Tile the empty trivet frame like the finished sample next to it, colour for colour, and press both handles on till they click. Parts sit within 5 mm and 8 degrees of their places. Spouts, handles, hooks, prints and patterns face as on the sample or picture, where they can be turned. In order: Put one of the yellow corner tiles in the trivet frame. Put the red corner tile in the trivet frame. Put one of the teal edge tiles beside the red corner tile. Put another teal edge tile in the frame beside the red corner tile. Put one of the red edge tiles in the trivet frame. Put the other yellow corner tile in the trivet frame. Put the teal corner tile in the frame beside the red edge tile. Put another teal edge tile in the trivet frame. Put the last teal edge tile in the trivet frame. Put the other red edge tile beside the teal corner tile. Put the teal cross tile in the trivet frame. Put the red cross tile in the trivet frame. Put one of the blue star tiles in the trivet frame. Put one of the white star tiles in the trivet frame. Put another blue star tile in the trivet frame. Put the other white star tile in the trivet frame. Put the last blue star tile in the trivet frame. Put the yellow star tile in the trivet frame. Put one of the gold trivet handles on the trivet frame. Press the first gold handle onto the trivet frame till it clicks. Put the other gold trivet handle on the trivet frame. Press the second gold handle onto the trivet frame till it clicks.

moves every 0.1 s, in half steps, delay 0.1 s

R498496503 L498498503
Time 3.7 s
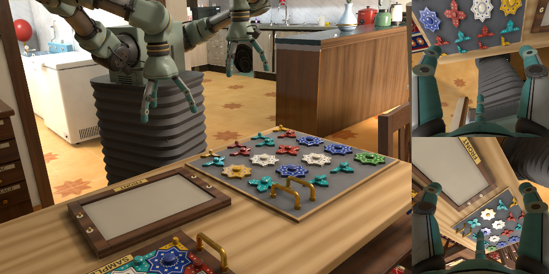C520 R468571493500600500552500586142t500418647i571541647m429541647e403485495 L526555553500600500449500414142t500582647i571459647m429459647e546505620

hold
hold
hold
R501498503
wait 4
Rt500501500i499500500m501500500 L500498504
Rt500509500i492496500m508496500 L503498511
Rt500512500i490494500m510494500 L508498521
Rt500511500i491494500m509494500 L515498537
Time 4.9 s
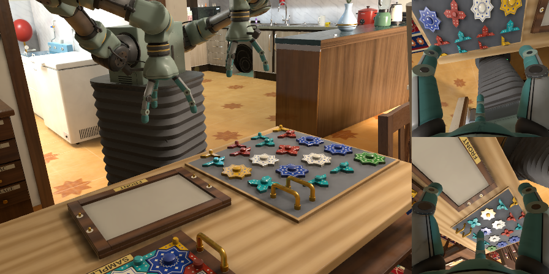C520 R468571493500600500552500586136t500424647i566538647m434538647e403485495 L526555554500600500449500414142t500582647i571459647m429459647e546505621

Rt500508499i491495499m509495499 L521496550
Rt500506500i491495500m509495500 L528496566
Rt500505500i491495500m509495500 L535496579
Rt500506500i490494500m510494500 L541498592
Rt500507500i490494500m510494500 L545498601
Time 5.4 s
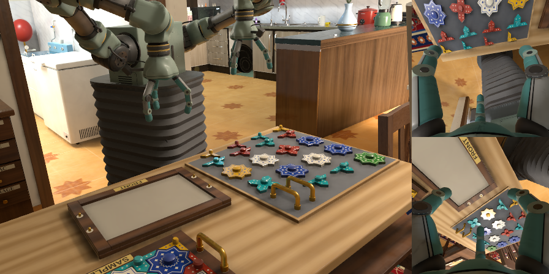C520 R468571493500600500552500586106t500436647i551530647m449530647e403485495 L532555565500600500449500414142t500582647i571459647m429459647e552505634

Rt500508500i490494500m510494500 L548498610
Rt500508500i490494498m510494498 L550498616
Rt500508500i490494494m510494494 L552498620
Rt500508500i490494490m510494490 L552498620
Rt500508500i489494488m511494488 L552498617
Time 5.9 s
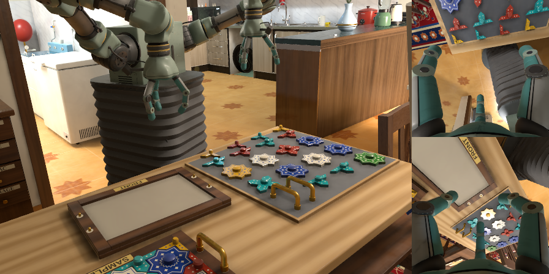C520 R468571494500600500552500586072t500449647i535520643m465520643e403485495 L542555587500600500449500414142t500582647i571459647m429459647e556505658

Rt500512494i490494492m510494492 L549498613
Rt500512490i491495496m509495496 L545496604
Rt500512488i492495499m508495499 L540498596
Rt500511491i495497499m505497499 L534498583
Rt500509495i496498499m504498499 L530498571
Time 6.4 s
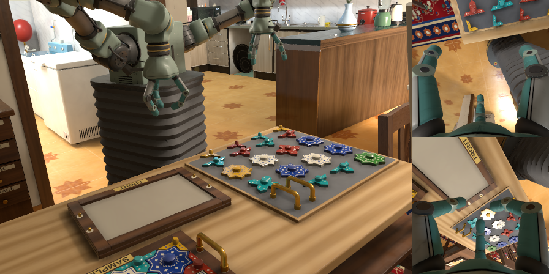C520 R468571494500600500552500586038t500467636i521512633m479512633e403485495 L552555608500600500448500414142t500582647i571459647m429459647e555507679

Rt500507498 L522498553
Rt500505500 L517498538
Rt500504500
Rt500503500 L503498511
Rt500505498i496497498m504497498
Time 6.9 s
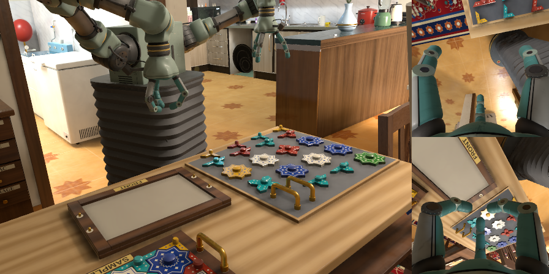C520 R468571494500600500552500586028t500477633i518511632m482511632e403485495 L556555617500600500449500414142t500582647i571459647m429459647e553508686

Rt500502500i500500501m500500501
Ri501500501m499500501
Rt500499501i502501501m498501501
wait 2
R495494504 L498496503
hold
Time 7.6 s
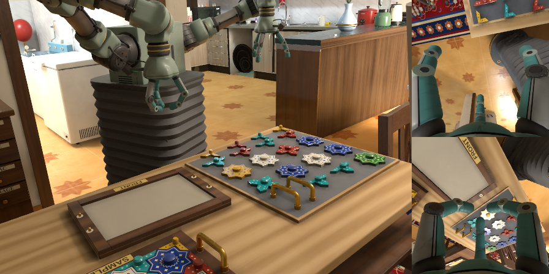C520 R468571494500600500552500586026t500479633i518510633m482510633e403485495 L556555617500600500449500414142t500582647i571459647m429459647e553508687

hold
hold
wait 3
R496498500
R490498497501502498500
R485498491499504497500
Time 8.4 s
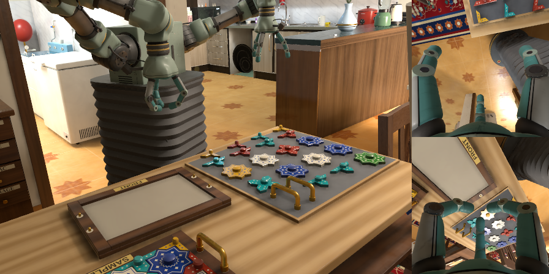C520 R468570494500600500552500586026t500479633i518510633m482510633e402485495 L556555617500600500449500414142t500582647i571459647m429459647e553508687

R478498487500506496500 L496496502
R472498484500506496500
R465500481503508495500
R460504481504508493500
R456508481505510491500 L499498502
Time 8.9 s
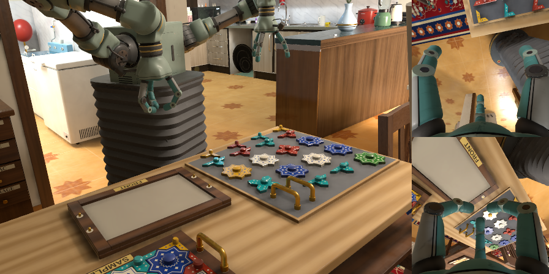C520 R463571491503600501555497583026t500479633i518510633m482510633e393489494 L556555617500600500449500414142t500582647i571459647m429459647e553508687

R455514482508508491500
R454520484509508489500
R456526488511508490500
R459532494512506488500
R466540503514504488500e441578490
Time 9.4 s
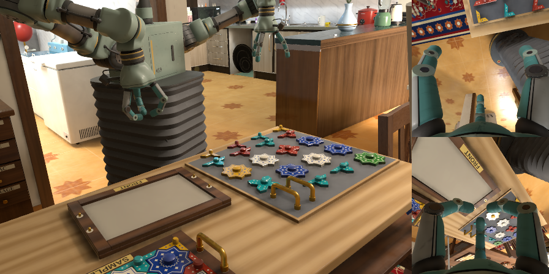C520 R455575487511599507560488579026t500479633i518510633m482510633e380499493 L556555617500600500449500414142t500582647i571459647m429459647e553508687

R472546511515500486500e447590487
R484552519518496485500e456600483
R497556528518492485500e467608481
R510560538519488483500e483616478
R525560548519484483500e495618476
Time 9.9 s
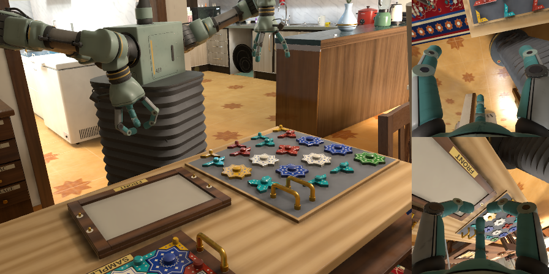C520 R451585490521596519557472578026t500479633i518510633m482510633e370519491 L556555617500600500449500414142t500582647i571459647m429459647e553508687

R539558556517478482500e512622472
R552554566516472484500
R563546575515466483500
R573540581512462484500e569606466
R577532585509458485500e584596468
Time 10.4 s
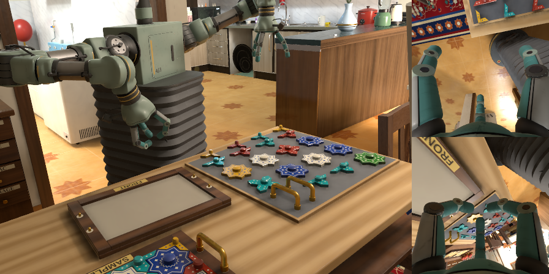C520 R461596502527590535538457582026t500479633i518510633m482510633e376542485 L556555617500600500449500414142t500582647i571459647m429459647e553508687

R582522589505454484500e603574468
R583514591501450487500e612560469
R579506591495448488500e626544472
R575500589492448490500e629526474
R568496585487448490500e631508480
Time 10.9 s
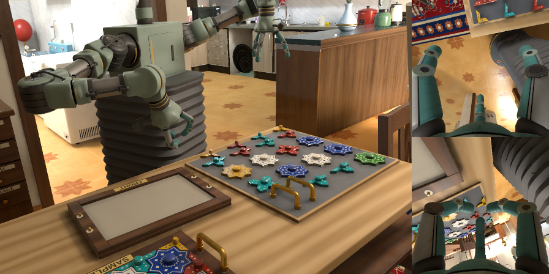C520 R477601520521587545505453588026t500479633i518510633m482510633e398554479 L556555617500600500449500414142t500582647i571459647m429459647e553508687

R562492579485448491500e632492485
R553488571481448493500e629478491
R547486563478450494500e625466497
R538486553473452495500e620454502 Le505506496
R533486545472454497500e613444506
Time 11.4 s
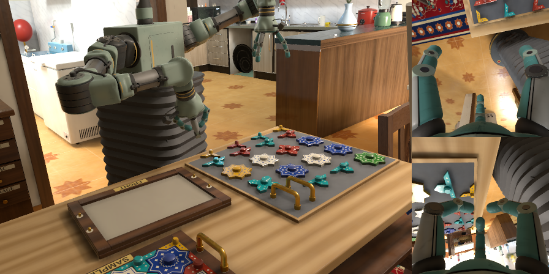C520 R489600534510591540471464589026t500479633i518510633m482510633e423549477 L556555617500600500449500414142t500582647i571459647m429459647e553508687

R528488535469458498500e603436510
R524486526470462499500e594434514
R519486518470464499500e582434519
R514486511470468499500e573432522
R511486504472472500500e565436524
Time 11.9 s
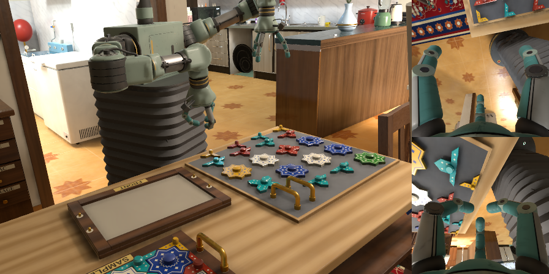C520 R494598540502597522446483582026t500479633i518510633m482510633e442536480 L556555617500600500449500414142t500582647i571459647m429459647e553509687

R509486501474476501500e554442523
R507486497477480500500e543448521
R505488496479484499500e535458519
R505490496482488499500e529464517
R502492497487490499500e521474512
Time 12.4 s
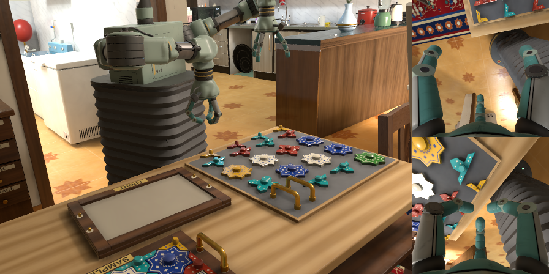C520 R496596539500600505433496575026t500479633i518510633m482510633e450526484 L556555618500600500449500414142t500582647i571459647m429459647e553508687

R501494498490494501500e517480510
hold
R498496499
hold
hold
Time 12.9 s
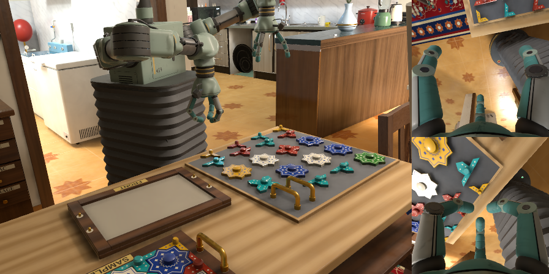C520 R496595539500600500431500572026t500479633i518510633m482510633e452523486 L556555618500600500449500414142t500582647i571459647m429459647e553508687

hold
hold
hold
R498498499
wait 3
R502512508
R505532515
R507568516
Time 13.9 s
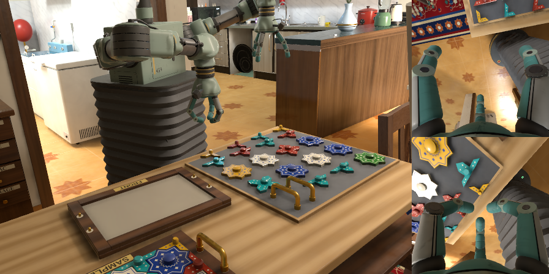C520 R497597539500600500431500572026t500479633i518510633m482510633e453524486 L556555618500600500449500414142t500582647i571459647m429459647e553508687

R505596512
R502604508
R498592503
R496562502
R497534501
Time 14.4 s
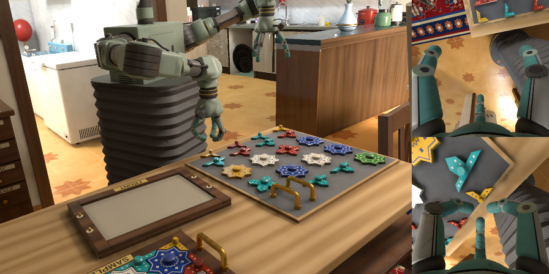C520 R498615541499600500431500572026t500479633i518510633m482510633e457537487 L556555617500600500449500414142t500582647i571459647m429459647e553508687

R497514501
R499506502
hold
hold
R497498501
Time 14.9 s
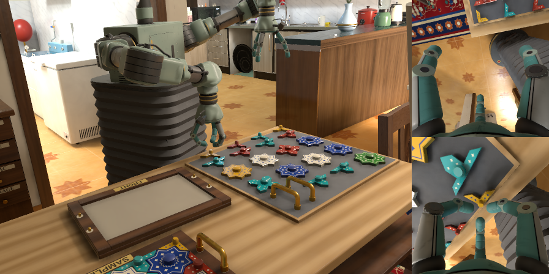C520 R498617541500600500431500572026t500479633i518510633m482510633e458538487 L556555618500600500449500414142t500582647i571459647m429459647e553508687

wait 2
R496512502
R498526503
R497538505
R498540503
R498532503
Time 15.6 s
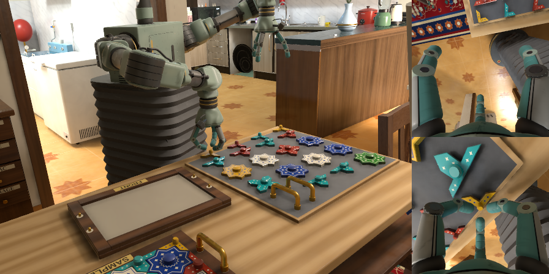C520 R498622541499600500431500572026t500479633i518510633m482510633e458542487 L556555618500600500449500414142t500582647i571459647m429459647e553508687

R497522501
R497510501
hold
hold
Rt500504501i497498501m504498500
R497498501t500505501i492495501
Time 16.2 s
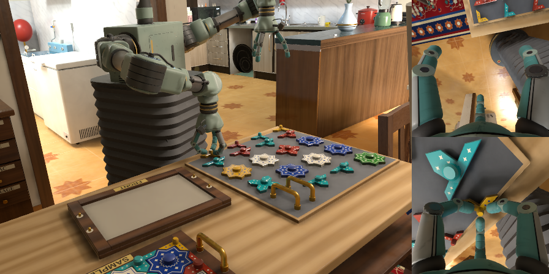C520 R498625541500600500431500572026t500479632i518510632m482510633e459544488 L556555618500600500449500414142t500582647i571459647m429459647e553508687

Ri496498501m505497500
Rt500504500i496498500m505497500
Rt500504500i499500500m505497500
Rt500504500
Rt500500499i498499498m502499498
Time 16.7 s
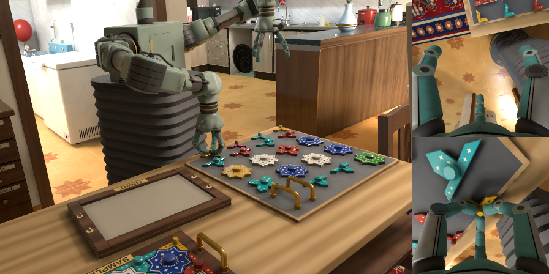C520 R498625541500600500431500572012t500486633i513507633m488507633e459544488 L556555618500600500449500414142t500582647i571459647m429459647e553508687

Rt500502497i494496496m505497496
Rt500504496i491495494m507496494
Rt500503498i494496496m504498497
R497492501
R497484501
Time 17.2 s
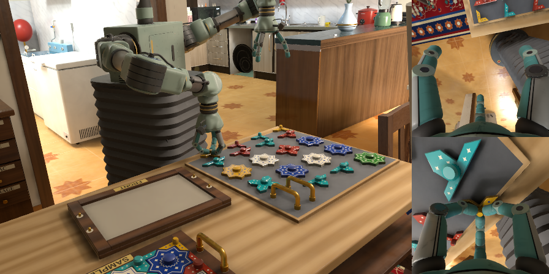C520 R498625541500600500431500572009t500486631i511506632m490505631e459544488 L556555617500600500449500414142t500582647i571459647m429459647e553508687

R492464490501496498500
R483442474501492498500e468452483 Le502502497
R461434440500478500500
R436442404500458500500
R411462372500442500500
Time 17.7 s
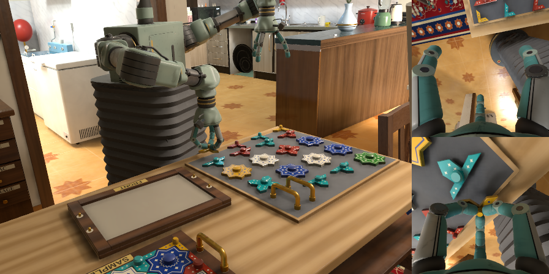C520 R495617536500600500426500567009t500486631i511506632m490505631e449535483 L556555618500600500449500414142t500582647i571459647m429459647e554509687

R396480359500432500500
R387490354500428500500t500504498i495495496m505498497
R380496357500426500500i494495496
R376498361500426500500t500505497i493494495m506497496
R370498367500426500500e310528518
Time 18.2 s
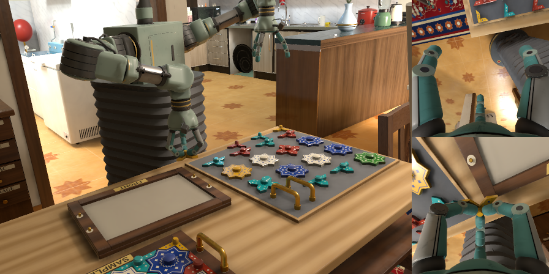C520 R473613507500600501404500527009t500486632i511506632m490505631e410531477 L556555617500600500449500414142t500582647i571459647m429459647e554509687

R367498372500426500500e318542532
R360498375499426502500
R356498379497424501500
R351498386497424501500
R348498391499424502500
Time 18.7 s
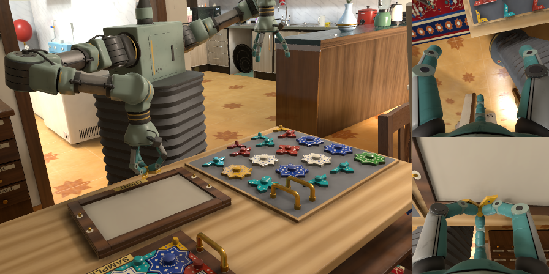C520 R449613483500600501402500481009t500486632i511506632m490505631e380538483 L556555617500600500449500414142t500582647i571459647m429459647e554509687

R347500397499426502500
R359508412499436502500e420532557
R382522432499456502500
R418528454499474502500
R454528475
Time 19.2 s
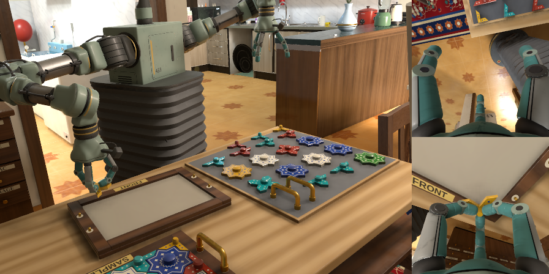C520 R420615463500600501420501440009t500486632i511506632m490505631e359546496 L556555617500600500449500414142t500582647i571459647m429459647e554509687

R482518491
R496510500
R498502503498500499500
hold
hold
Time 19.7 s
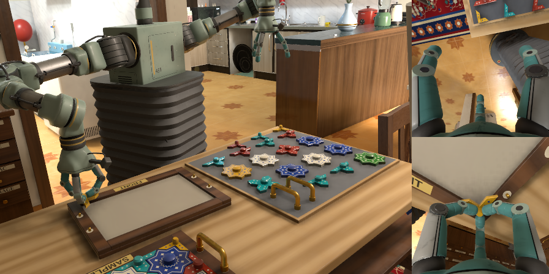C520 R415619460500600501424500436009t500486632i511506632m490505631e357547498 L556555617500600500449500414142t500582647i571459647m429459647e554509686

hold
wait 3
R501496503
R502496504
hold
hold
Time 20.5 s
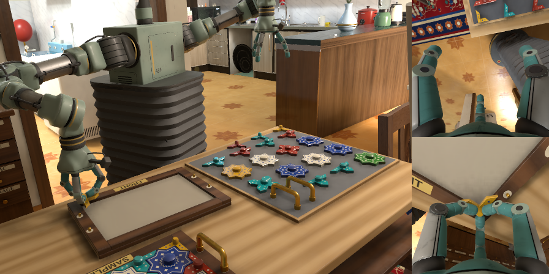C520 R415619460500600500423500436009t500486632i511506632m490505631e357547498 L556555617500600500449500414142t500582647i571459647m429459647e554509686

R501496503i493493494m505498497
hold
hold
R501500503500498500500
R502506504500496500500
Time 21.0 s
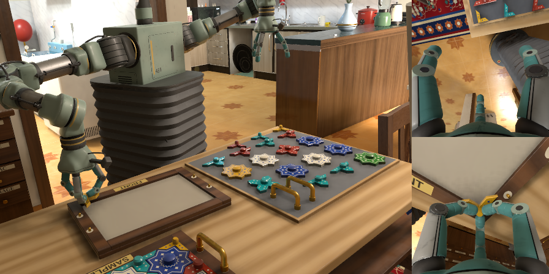C520 R415619460500600500424500436009t500486632i511505632m490505631e357547498 L556555617500600500449500414142t500582647i571459647m429459647e554509686

R502512504
R500514504
R495514504
R491512504t500504497i495495496m504498498
R488508505t500501499i498498499m501499499
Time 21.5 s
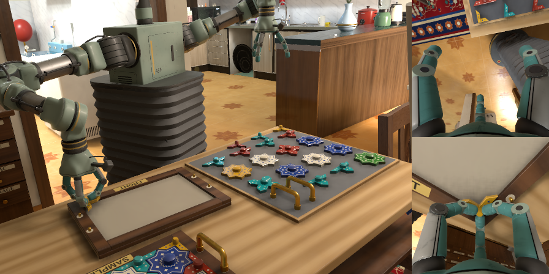C520 R415623460500600500425500434009t500486632i511505632m490505631e357547497 L556555617500600500449500414142t500582647i571459647m429459647e554509686

R489504503t500499500i501500500m499500500
Rt500498500i502501500m498501500
Rt500497500i503502500m497502500
hold
hold
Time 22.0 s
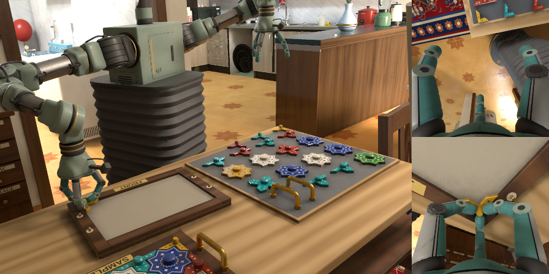C520 R414624460500600500425500434016t500483632i514507632m487507632e357547498 L556555617500600500449500414142t500582647i571459647m429459647e554509687

Rm499501500
Rt500501500
R500492504
R500482504
R499462502m499501500
R499440502t500499500i501501500
R499432502t500496501i504503501m496503501e495498504
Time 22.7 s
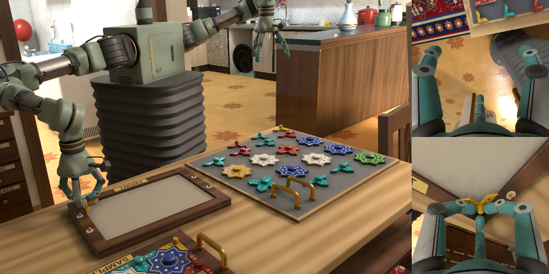C520 R414620461500600500425500434017t500483632i515508632m486508632e356547499 L556555617500600500449500414142t500582647i571459647m429459647e554509686

R496440502
R495458501
R496480502i501501500m498501500
R499494502t500499500
hold
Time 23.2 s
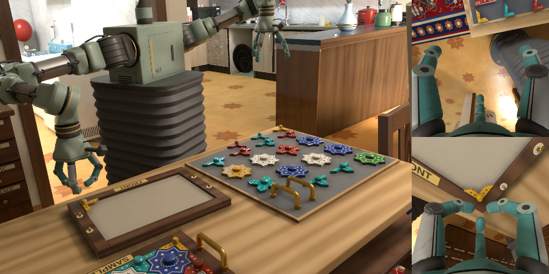C520 R413612460500600500425500434026t500479633i518510633m482510633e355547499 L556555617500600500449500414142t500582647i571459647m429459647e554509686

R499500502
hold
hold
hold
R501510503
R501526503
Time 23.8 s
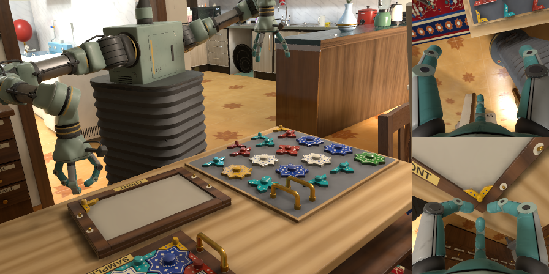C520 R413612460500600500425500434026t500479633i518511633m482511632e355547499 L556555617500600500449500414142t500582647i571459647m429459647e554509686

R502540504
R502546504
R501544503
R499538502t500504500i496498500m503498500
R498526503t500505500i495497500m509495500e504508498
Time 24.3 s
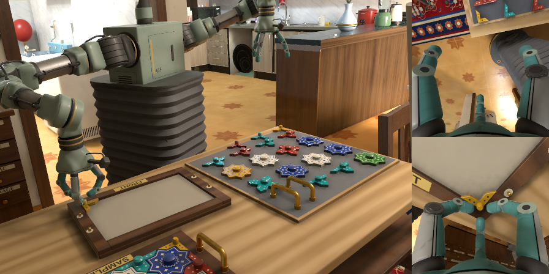C520 R414621460500600500425500434025t500480633i518510633m482510632e356547498 L556555617500600500449500414142t500582647i571459647m429459647e554509687

R500516504t500505500m506497500
R501508503t500504500i495497500m504498500
Rt500504500i495497500m503498500
Rt500501500
Rt500500499i498498498m503498498
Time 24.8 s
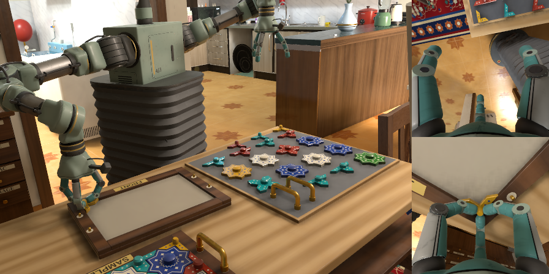C520 R414623460500600500425500434011t500485633i511507633m489506633e356548498 L556555617500600500449500414142t500582647i571459647m429459647e554509686

Rt500503497i495496495m506497495
Rt500505496i493495494m508495493
Rm506496495
R498498503m505497496
R498492503
R498484503
R499466502
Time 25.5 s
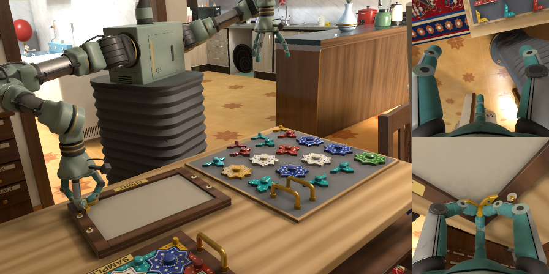C520 R414624460500600500425500434009t500486631i511507631m491505631e356548498 L556555617500600500449500414142t500582647i571459647m429459647e554509686

R501444503500498500500
R502446504
R505472503
R504500500500498500500
R502516501
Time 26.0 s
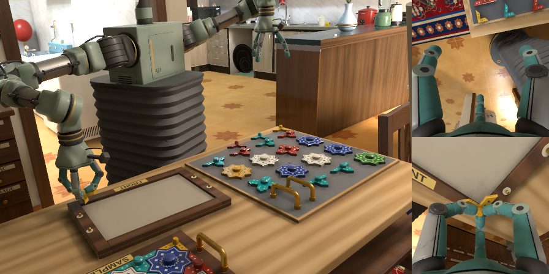C520 R414617461500600500425500434009t500486631i511507631m491505631e356547498 L556555617500600500449500414142t500582647i571459647m429459647e554509687

R502516501
hold
R501502503
hold
hold
